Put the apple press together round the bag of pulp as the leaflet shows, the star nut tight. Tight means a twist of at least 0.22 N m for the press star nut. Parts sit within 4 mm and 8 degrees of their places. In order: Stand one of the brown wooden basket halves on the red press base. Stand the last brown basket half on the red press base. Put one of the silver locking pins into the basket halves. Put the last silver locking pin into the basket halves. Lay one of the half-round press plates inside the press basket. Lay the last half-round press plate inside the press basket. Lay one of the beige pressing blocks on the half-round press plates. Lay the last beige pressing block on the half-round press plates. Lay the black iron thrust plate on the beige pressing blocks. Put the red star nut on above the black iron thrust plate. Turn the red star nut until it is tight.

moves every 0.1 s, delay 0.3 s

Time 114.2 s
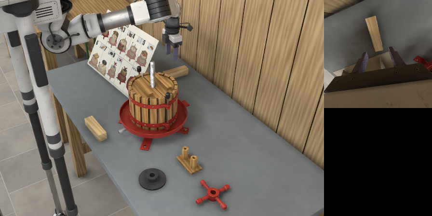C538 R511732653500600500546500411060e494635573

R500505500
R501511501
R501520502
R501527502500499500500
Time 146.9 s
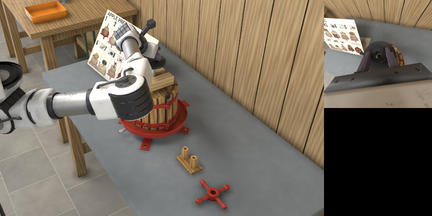C538 R492680561535568564588500452041e482634433

R499503499
hold
hold
hold
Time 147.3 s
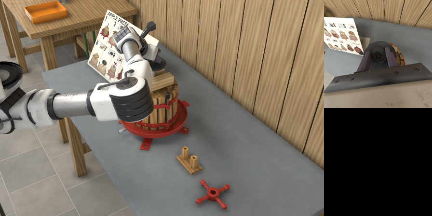C538 R492682561535568564588500452041e482635434

R500501500
R500503500500499500500
R500507499
R499510499
R499513499
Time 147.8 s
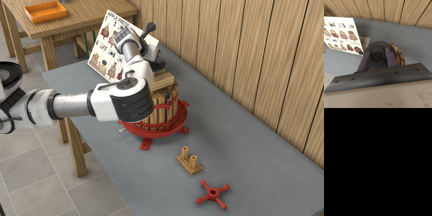C538 R492683561535568564588500453041e483636434

R499514499
R500514499
R500513499e501505502
R499511499
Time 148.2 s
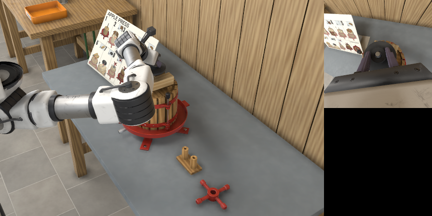C538 R492688561534569564588500453041e483640434

R499508499
R499504499500499500500
hold
hold
